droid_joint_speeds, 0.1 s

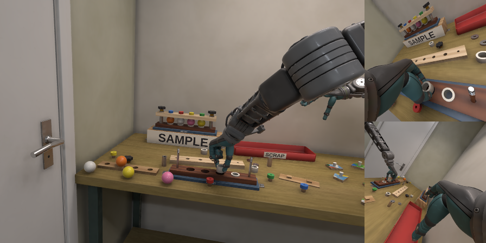R joints -44 31 25 139 83 -44 -47, 355 -263 1097, 38 32 -87, 67 55 50, 96, tips 15 -12 123, 21 106 124, 4 106 125, -13 107 122. L joints 51 58 -88 99 33 -34 48, 519 251 914, 0 0 -100, -94 33 0, 13, tips 16 -27 124, 16 -66 125, 6 -45 62, -10 -43 55. Torso joints 526. Base. Camera 85 999 1263, 63 -75 -22, -76 -65 6

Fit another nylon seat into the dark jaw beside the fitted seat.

[0.00, 0.00, 0.00, 0.00, 0.00, 0.00, 0.00, 0.00, 0.000, 0.000, 0.000, 0.000, 0.000, 0.000, 0.000, 0.000, 0.000, 0.000, 0.000, 0.000, 0.00, -0.03, -0.01, -0.07, 0.02, 0.03, -0.03, 1.00, 0.000, 0.000, 0.000, 0.000, 0.000, 0.000, 0.000, 0.000, 0.000, 0.000, 0.000, 0.000, 0.000, 0.000, 0.000, 0.00]
